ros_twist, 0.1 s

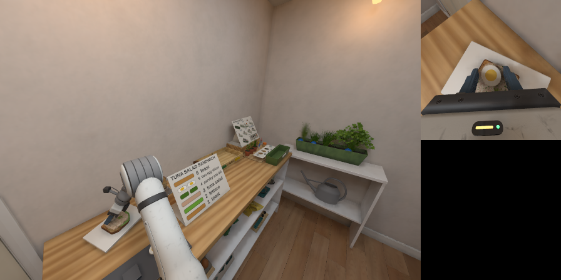R 736 32 967, 37 49 -79, 79 -62 -1, 51. Base. Camera -13 81 1597, 63 -69 -35, -74 -67 0

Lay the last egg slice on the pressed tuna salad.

twist: {linear: {x: -0.022, y: -0.006, z: 0.090}, angular: {x: 0.00, y: 0.00, z: 0.00}}
gripper: {position: 0.051}
cmd_vel: {linear: {x: 0.000, y: 0.000}, angular: {z: 0.00}}
